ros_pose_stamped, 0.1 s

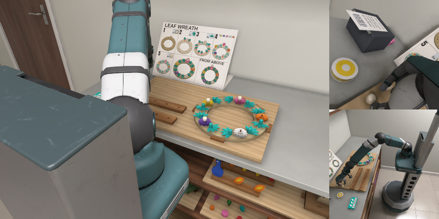R 639 410 54, -4 7 -100, 88 47 0, 15, tips 15 26 124, 16 68 125, 6 44 74. Base. Camera -195 -259 595, 69 46 -56, 54 -84 -3
pose: {position: {x: 0.6391, y: 0.4103, z: 0.0543}, orientation: {x: -0.517, y: -0.855, z: -0.020, w: 0.034}}
gripper: {position: 0.0146}
thumb: {thumb_x: 0.0148, thumb_y: 0.0261, thumb_z: 0.1242}
index: {index_x: 0.0156, index_y: 0.0676, index_z: 0.1253}
middle: {middle_x: 0.0058, middle_y: 0.0439, middle_z: 0.0744}
base: {forward: 0.0000, left: 0.0000, turn_left: 0.000}

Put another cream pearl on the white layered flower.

pose: {position: {x: 0.6362, y: 0.4155, z: 0.0481}, orientation: {x: -0.513, y: -0.858, z: -0.020, w: 0.034}}
index: {index_x: 0.0147, index_y: 0.0678, index_z: 0.1253}
middle: {middle_x: 0.0057, middle_y: 0.0438, middle_z: 0.0745}
